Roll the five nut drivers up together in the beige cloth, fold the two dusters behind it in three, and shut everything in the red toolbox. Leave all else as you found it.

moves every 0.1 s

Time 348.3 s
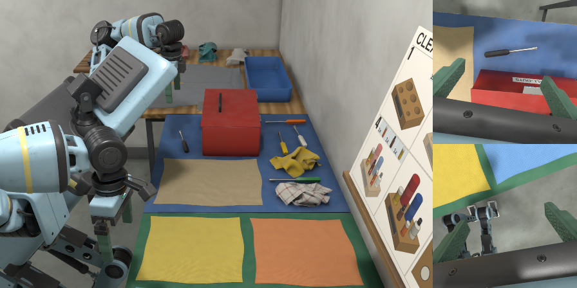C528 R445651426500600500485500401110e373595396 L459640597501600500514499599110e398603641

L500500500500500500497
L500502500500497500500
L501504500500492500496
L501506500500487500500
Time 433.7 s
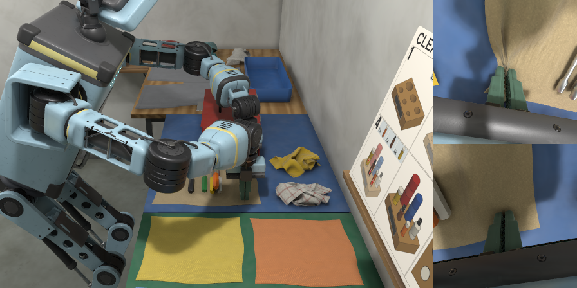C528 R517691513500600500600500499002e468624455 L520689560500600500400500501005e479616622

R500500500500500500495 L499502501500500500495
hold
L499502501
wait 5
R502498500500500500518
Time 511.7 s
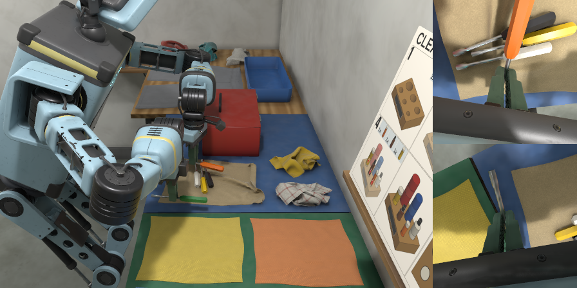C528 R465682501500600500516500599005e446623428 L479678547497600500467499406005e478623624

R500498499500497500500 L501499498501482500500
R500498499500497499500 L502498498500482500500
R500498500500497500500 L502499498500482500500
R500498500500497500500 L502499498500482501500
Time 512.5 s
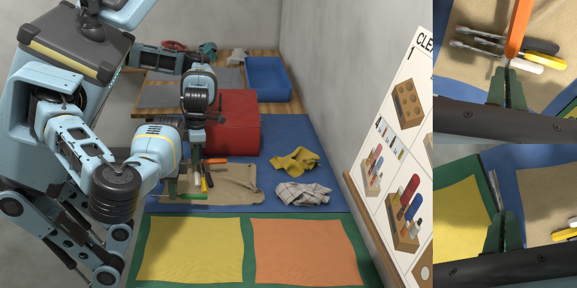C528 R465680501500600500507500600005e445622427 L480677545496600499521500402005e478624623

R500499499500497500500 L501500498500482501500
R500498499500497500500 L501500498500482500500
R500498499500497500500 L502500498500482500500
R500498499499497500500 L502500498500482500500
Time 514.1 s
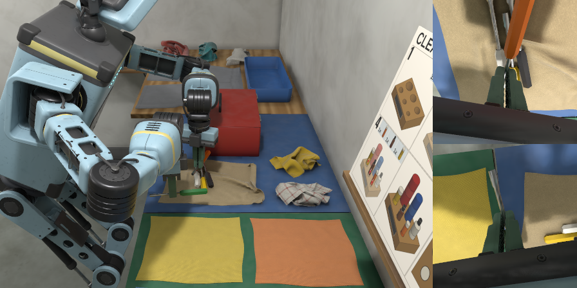C528 R465677500500600500489500599005e445620426 L483678542498600494596500472005e477629621

R500499499500497500500 L501501497499483500500e494521496
R500499499500497500500 L501501496499484500500e482552488
R500499500500497500500 L502501497500485500500e473564481
R500498500 L503501499500487500500e472552479
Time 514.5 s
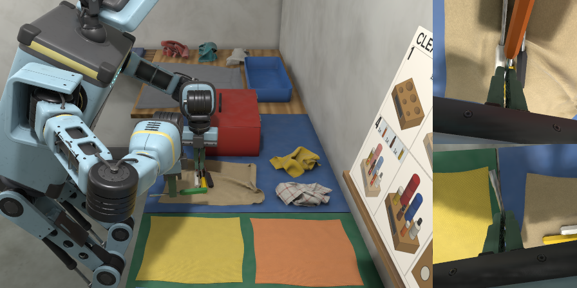C528 R465677499500600500484500599005e444620426 L484679540499600493600501498005e470646617

R500498500500498500500 L503501500500489499500e477535481
R500499499 L502501500500491499500e482524485
R500500499500499500500 L501501500500494500500e489514489
hold
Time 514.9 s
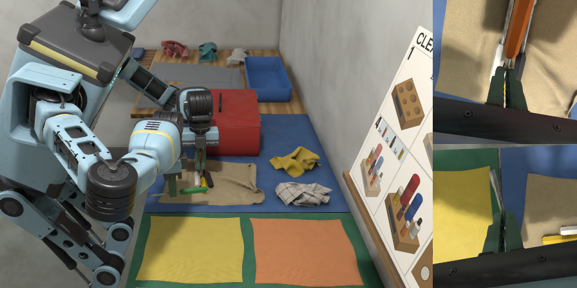C528 R465676499500600500482500598005e444620426 L484679541500600493600501509005e462658611

hold
hold
R500501500e500497500 L499500500
Re499494500 L499501500e497497500
R500501501e498492501 Le496493501
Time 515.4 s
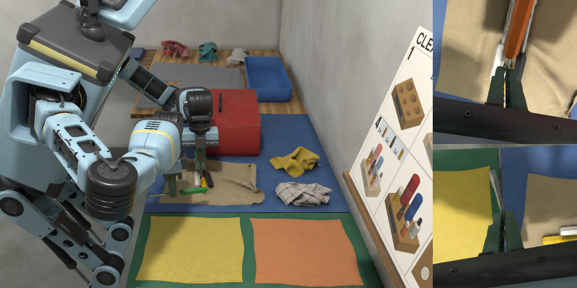C528 R465676499500600500482500598005e444619426 L484679541500600493600500509005e462657611

Re497491501 Le495489503
Re496489502 Le494486503
R500500500e496487502 L500500499500500500500e493485503
Re496487502 Le493485503
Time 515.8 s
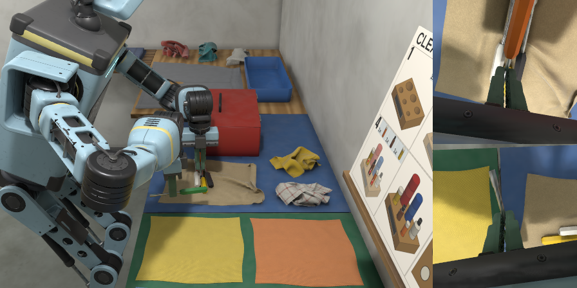C528 R465676499500600500482500598005e443614426 L484679540500600493600500509005e459652612

R500500500e496489502 L499500500e493487503
R500499500e497491501 Le495489502
R500499500e498495500 L500500501
hold
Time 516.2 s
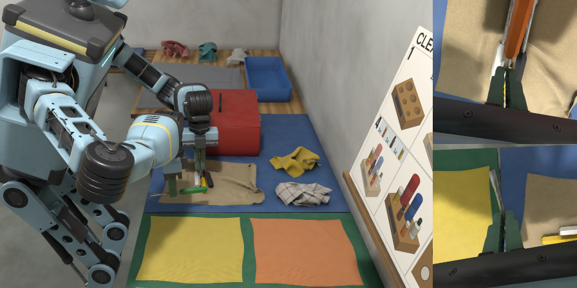C528 R465676499500600500482500598005e442610427 L484679540500600493600500509005e457647613

hold
R500499500
hold
hold
L499502499
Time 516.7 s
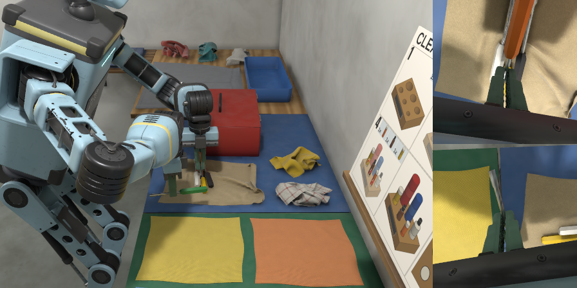C528 R465676499500600500482500598005e442610427 L484679541500600493600500509005e457647613

L499505499
R500500500 L499507499
L499507500
L499506500
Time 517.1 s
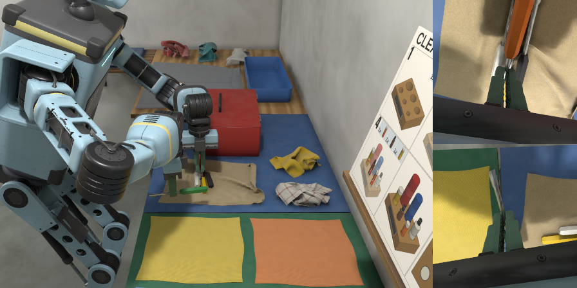C528 R465676499500600500482500598005e442610427 L484682540500600493600500509005e456648613

L500506499
L500505499
L499504499
hold
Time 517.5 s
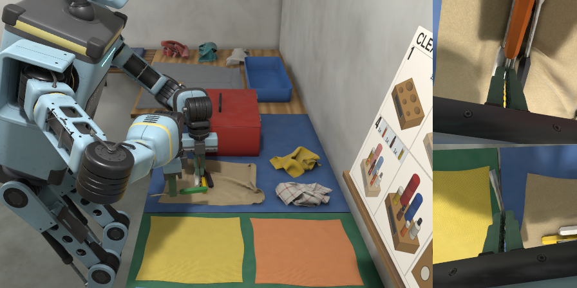C528 R465676499500600500482500598005e442610427 L484684540500600493600500509005e456649613

hold
hold
hold
L500500500500501500510
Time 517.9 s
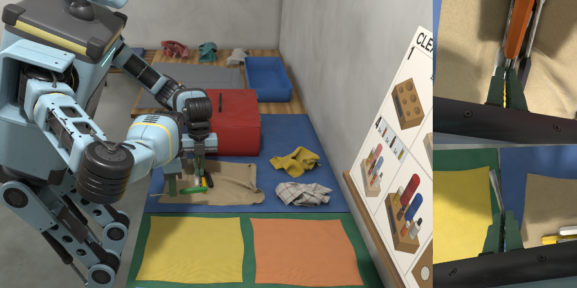C528 R465676499500600500482500598005e442610427 L484684540500600493600500509005e456649613

L500500500500501500506
hold
hold
hold
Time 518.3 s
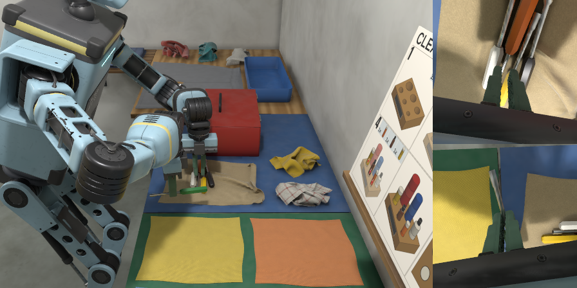C528 R465676499500600500482500598005e442610427 L484684540500600493600500508011e456649613

hold
hold
hold
hold
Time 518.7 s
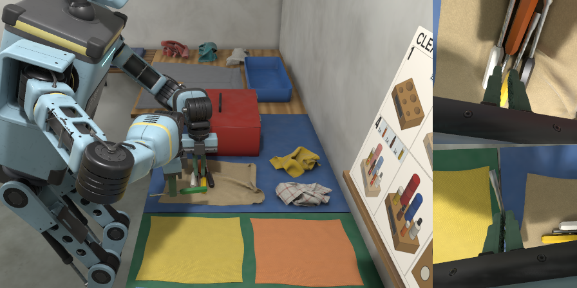C528 R465676499500600500482500598005e442610427 L484684540500600493600500508011e456649613

L500488500
L500478501500501500500
R501500500500499500500 L498479503501507499500
R502500500500497500500 L494487506502513499500
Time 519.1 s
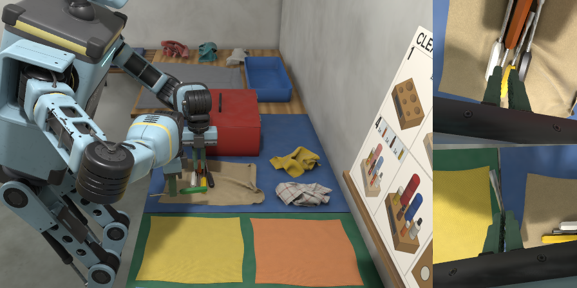C528 R465676499500600500482500598005e442610427 L483678540500600493600500504011e458647613

R502500500500496500500 L493492508501517499500
R502500500500496500500 L492496508501518500503
R502500500500497500500 L492498508502519500500e506493509
R502499500500497500500 L492499508502519500500e510487512
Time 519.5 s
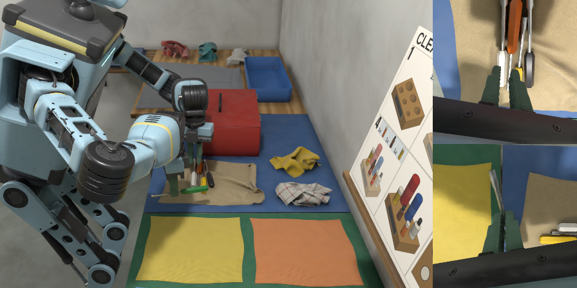C528 R466676499500600500476500597005e442610427 L480675544500600496598499478014e460644617

R502499500500496500500 L492500508501519500500e511484514
R502500501500496500500 L492500508501519500500e512482514
R502500501500496500500 L492500508501518499500e509486511
R503500501500495500500 L492499508501518499500e507487511
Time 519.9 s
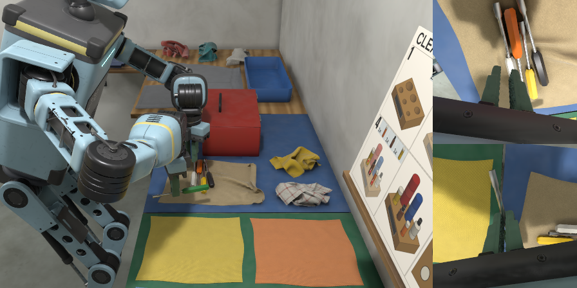C528 R467676499500600500471500596005e443610428 L477675547500600498588499452014e464637622

R504500501500494500500 L492499508501519500500e505489510
R504500501500494500500 L492500508501519500503e506488510
R504500501500494500500 L491500508501518500500e505490509
R505500501500493499500 L491499508500518500500
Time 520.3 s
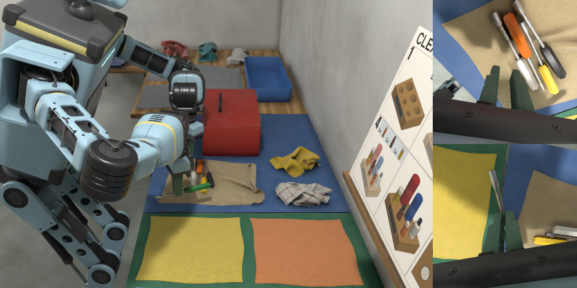C528 R468676500500600500463500593005e444610428 L474675550500600499573500432017e467633627

R505500502500492499500 L492499508500519500500
R505500502500492500500 L492500509500519500500
R506499503500492500500 L491500509500519500500
R507500503500491500500 L491500509500518500500
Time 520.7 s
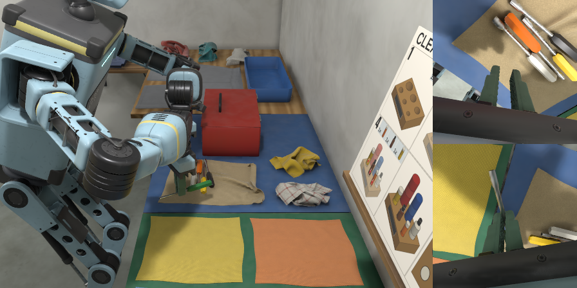C528 R471676500500600500451500587005e445610429 L469675554500600500548500412017e467631631

R507500503500490500500 L491500509500518500500
R506500503500490500500 L491499508500519500503
R507500504500490500500 L492499508500519500500
R507500505500490500500 L492500508500518500500
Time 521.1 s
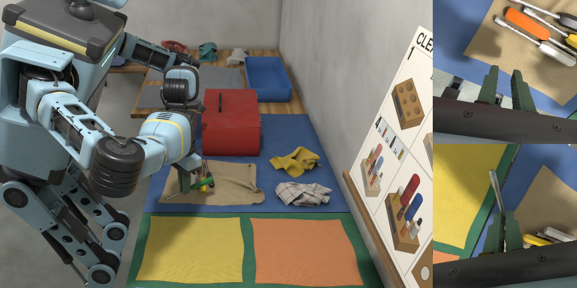C528 R474676502500600500439500579005e447610431 L466675558500600500522500402020e467629634

R507500506500490500500 L492500508500518500500
R507500506500490500500 L492500508500519500500
R507499507500489500500 L492500507500519500500
R507499507500489500500 L492499507500519500500
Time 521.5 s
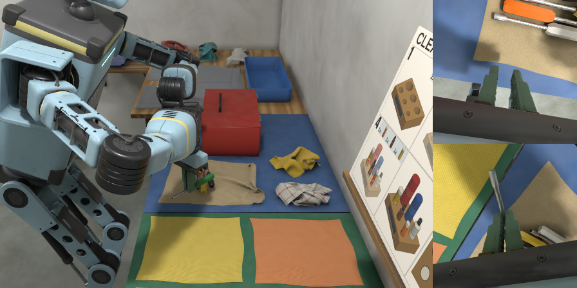C528 R477676504500600500429500570005e450610434 L463675561500600500498500400020e467628637

R508500508500489500500e509496508 L493499507500518500500
R508500509500489500500 L493500507500518500503
R508500509500489500500 L493500507499519500500
R507500510500489500500 L493499507499519500500
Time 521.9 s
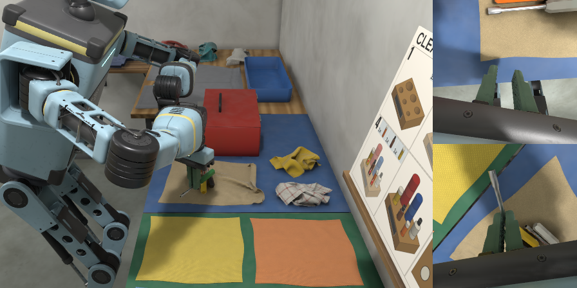C528 R480676508500600500417500556005e454609438 L459674564500600500467500406023e467626640

R507500510500488500500 L494500506500519500500e501492506
R507500511499488500500 L494500506500518500500e502492504
R507500511499489500500 L494500506500518500500
R506501512500489500500 L494500506500519500500
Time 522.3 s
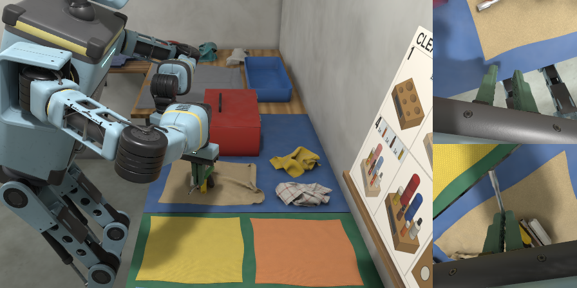C528 R483676512500600500409500542005e458609442 L457674566500600500445500416023e467624643

R506500513500489499500 L495499505500519500500
R505501513499489500500 L495500504500518500500
R505502513499490500500 L496500504499518500500
R505502514499490500500 L496500504499519500503
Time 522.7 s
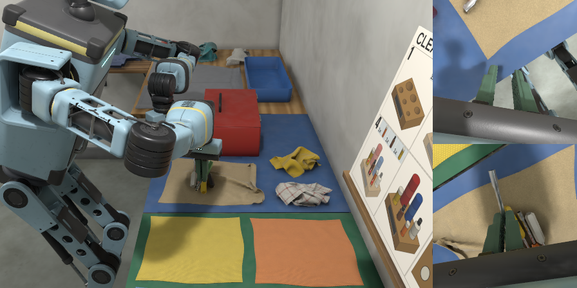C528 R486677518500600499403500525005e461609448 L455674569500600500422500438023e467622645

R503502515499490500500 L496500504500519500500
R503502515499490500500 L496499503500518500500
R503503515499490500500 L497499503500518500500
R502503516499490500500 L497500503500519500500
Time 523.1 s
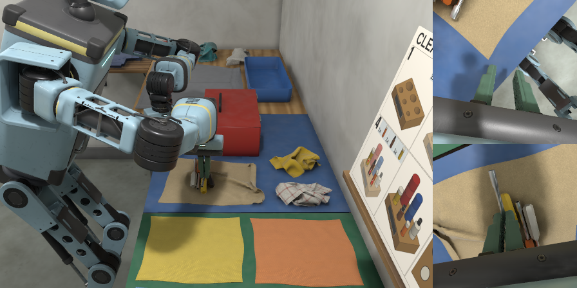C528 R487678525500600497401500510005e465610454 L453674570500600500408500462026e468620646

R502503517498491500500 L497500503500519500500
R502503516498491500500 L498500503500518500500
R502502515499491500500 L498500502499517500500e501492502
R501502514499492500500 L497500502499516500500
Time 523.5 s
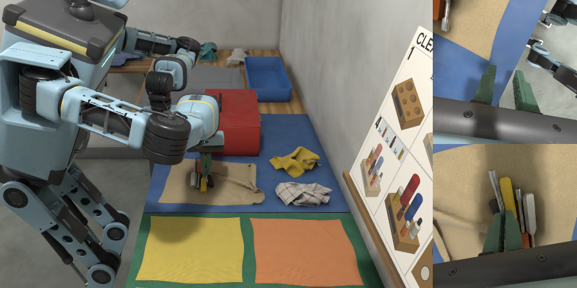C528 R488679532500600495400500496005e468610462 L452674571500600500401500488026e468618647

R501502512499493500500 L498500502500514500500
R501503510499494500500 L498500502500512500503
R501502508499495500500 L499500501500510500500
R500501507499496500500 L499500501500508500500
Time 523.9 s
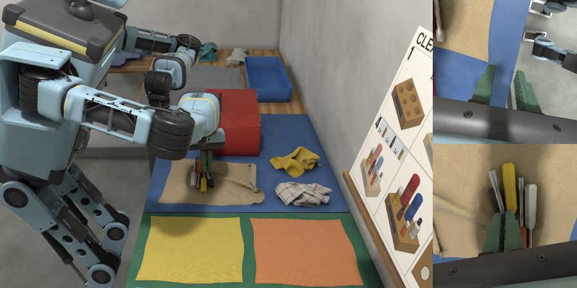C528 R489680536501600493401500487005e470611467 L451674572500600500400500507029e468616647

R500500504
L499500500500501500500
hold
L500500500
R500500501
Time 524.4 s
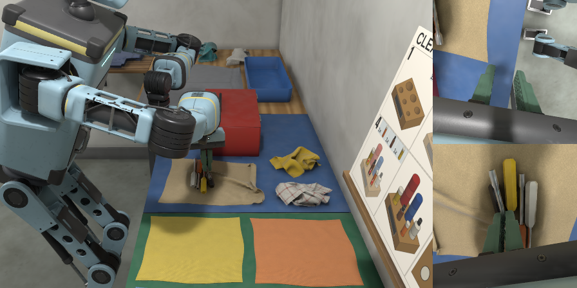C528 R489680537501600493401500485005e470611468 L451674572500600500401500511029e468616647

R500503502
R500506502500501500500
R500507502
R500507503500501500500
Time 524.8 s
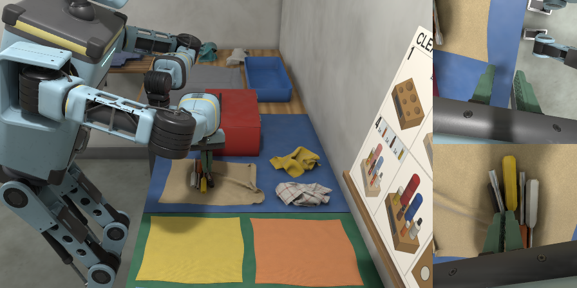C528 R489682538501600493401500486005e471612469 L451674572500600500401500511029e468616647

R500507503500502500500
R500507503
R500506503
R500504502
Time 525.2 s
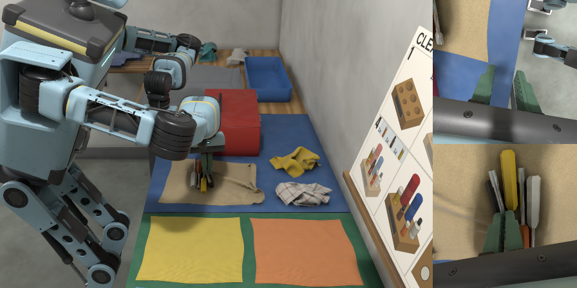C528 R489685539501600493401500488005e471614471 L451674572500600500401500511029e468616647

R500502501
hold
R500500500500501500500
hold
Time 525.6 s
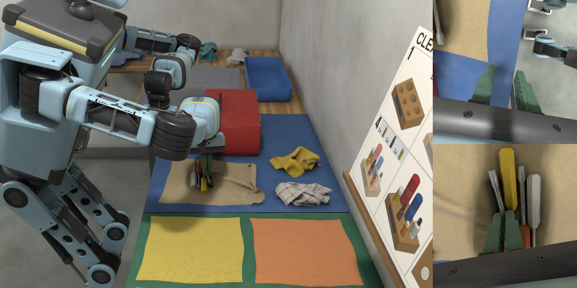C528 R489686540501600493401500488005e471614471 L451674572500600500401500511029e468616647

hold
R500500500500500500510
R500500500500500500506
hold
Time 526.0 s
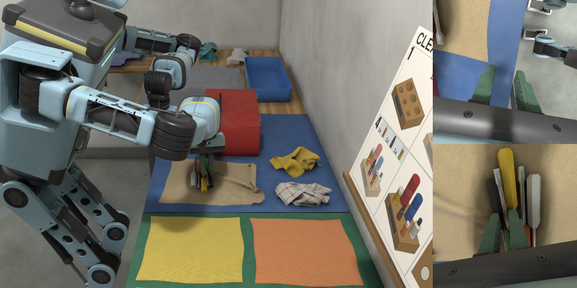C528 R489686540501600493401500489014e471614471 L451674572500600500401500511029e468616647

hold
hold
hold
hold
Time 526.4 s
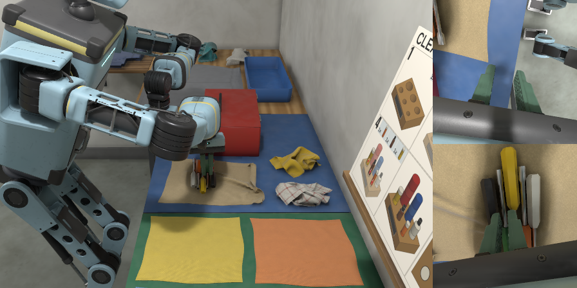C528 R489686540501600493401500489011e471614471 L451674572500600500401500511029e468616647

hold
hold
hold
hold
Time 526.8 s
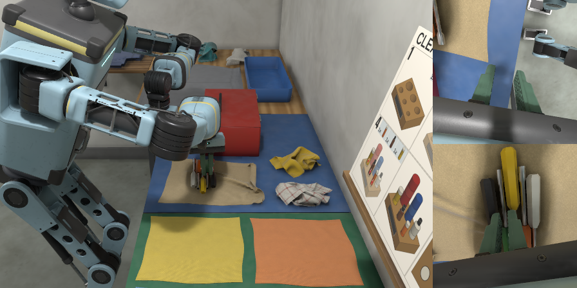C528 R489686540501600493401500489011e471614471 L451674572500600500401500511029e468616647

hold
hold
hold
hold
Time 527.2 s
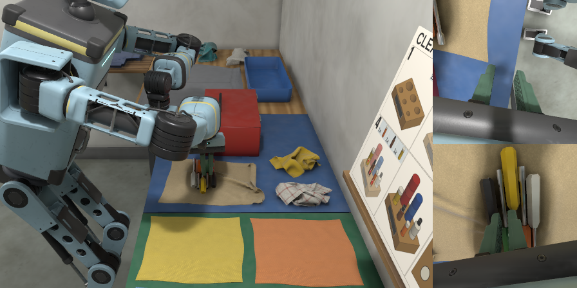C528 R489686540501600493401500489011e471614471 L451674572500600500401500511029e468616647

R499498500501500500513
R499496500501501500532
R498496501501502500500
R497498501502503500537
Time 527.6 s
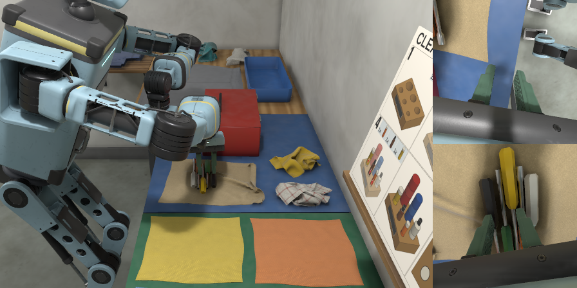C528 R488685540501600494401500490033e470614470 L451674572500600500401500511029e468616647

R497500501503504500500
R497500501503504500529
R496500501502505500500
R496501501502505500518
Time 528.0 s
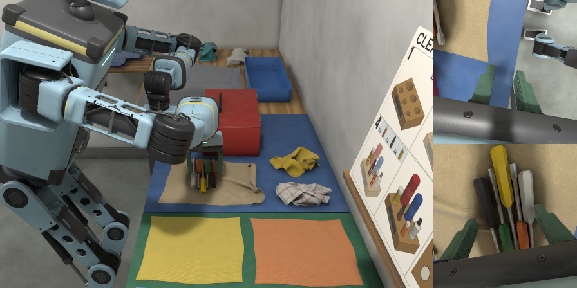C528 R487684540501600498400500497084e470614469 L451674572500600500401500511029e468616647

R497504501502504501500
R498506501502502501500
R499508501501501500500
R500510501
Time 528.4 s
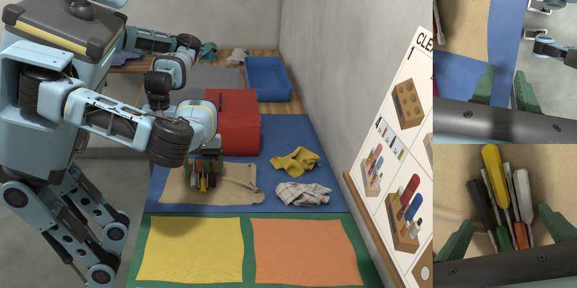C528 R486687541500600500400500501095e469616468 L451674572500600500401500511029e468616647

R500509500
R500507500
R500504500
hold
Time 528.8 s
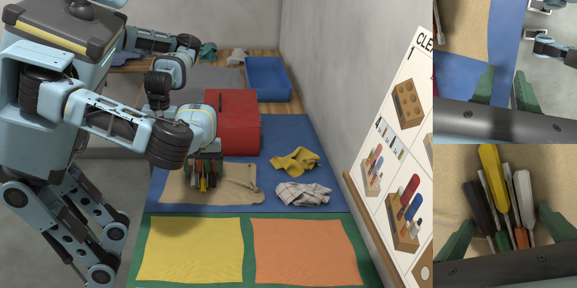C528 R486690541500600500400500501095e468618468 L451674572500600500401500511029e468616647

hold
hold
R500499500500500500497
R500499500500500500496
R500500500
